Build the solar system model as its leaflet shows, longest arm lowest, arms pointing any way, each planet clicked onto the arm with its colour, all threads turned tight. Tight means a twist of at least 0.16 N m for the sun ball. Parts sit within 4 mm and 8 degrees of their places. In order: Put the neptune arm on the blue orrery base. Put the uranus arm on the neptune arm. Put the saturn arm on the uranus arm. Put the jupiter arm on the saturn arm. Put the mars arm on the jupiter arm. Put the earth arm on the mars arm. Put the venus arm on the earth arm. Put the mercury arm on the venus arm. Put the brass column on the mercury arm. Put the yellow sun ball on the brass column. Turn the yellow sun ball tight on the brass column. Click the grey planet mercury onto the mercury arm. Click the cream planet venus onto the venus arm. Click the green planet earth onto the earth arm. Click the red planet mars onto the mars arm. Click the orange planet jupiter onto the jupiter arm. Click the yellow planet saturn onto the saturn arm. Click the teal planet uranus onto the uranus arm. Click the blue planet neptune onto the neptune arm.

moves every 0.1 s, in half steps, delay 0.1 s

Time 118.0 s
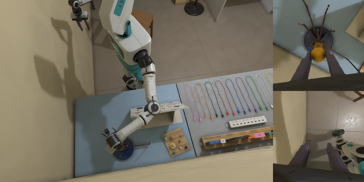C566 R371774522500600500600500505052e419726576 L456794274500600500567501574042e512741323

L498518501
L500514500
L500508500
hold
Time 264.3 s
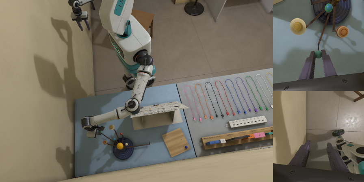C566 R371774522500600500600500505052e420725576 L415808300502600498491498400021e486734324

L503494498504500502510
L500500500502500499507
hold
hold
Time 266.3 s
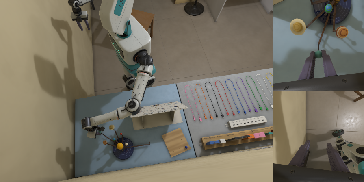C566 R371773522500600500600500505052e420725576 L415810300506600497491497400021e481735325

L497518502
hold
hold
L498518501500500500500
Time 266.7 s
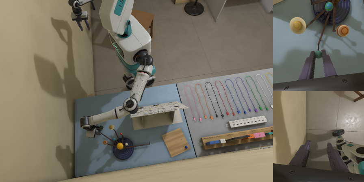C566 R371774523500600500600500505052e420725576 L414810300508600495492496400021e480735326

L498524501499500498500
L498526501
L498526501501500497500
hold
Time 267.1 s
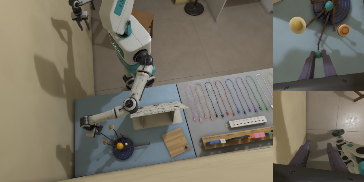C566 R371774523500600500600500505052e420725576 L413811300508599494492495400021e478735327

hold
L503520501
hold
L504516500
L509500499503500505500
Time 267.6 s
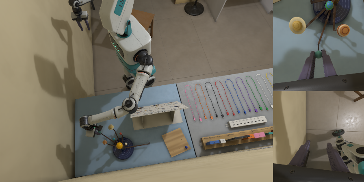C566 R371774523500600500600500505052e420725576 L413812300509599494492495400021e478736327

L512484497505500508500
L511480495509502511500
L513478494509500511500
L508478495504500507500
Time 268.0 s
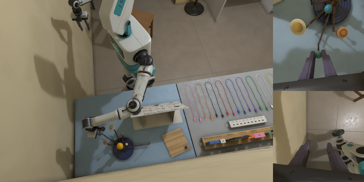C566 R371774522500600500600500505052e420725576 L416807299501600499492499400021e486734324

L503482498
L498488501
hold
hold
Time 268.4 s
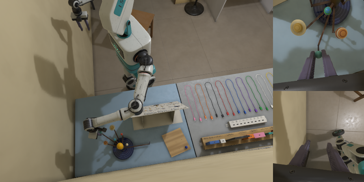C566 R371773522500600500600500505052e420725576 L417805299501600500492500400021e487733324

L497502502
L497508502501500502510
L497508502
hold
hold
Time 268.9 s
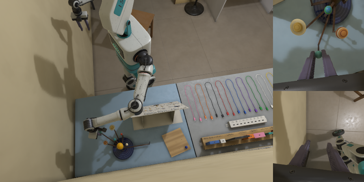C566 R371773522500600500600500505052e420725576 L416807299500600500492500400021e487734324

hold
hold
L502494499
L502466499500502500500
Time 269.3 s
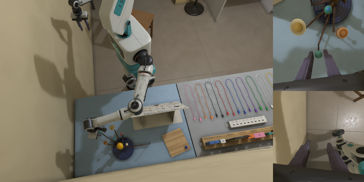C566 R371773522500600500600500505052e420725576 L416806299500600500492500400031e487734324

L500432500499504498500
L500402500499508498503
L504388500501516497500
L537404495500520496500
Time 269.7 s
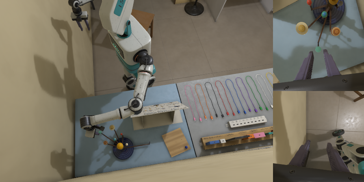C566 R371773522500600500600500505052e420725576 L417786299501600500484500401031e487726324

L570434491498522494500
L599476484500522496503
L615514483500520496500e604504493
L621532485501518494500
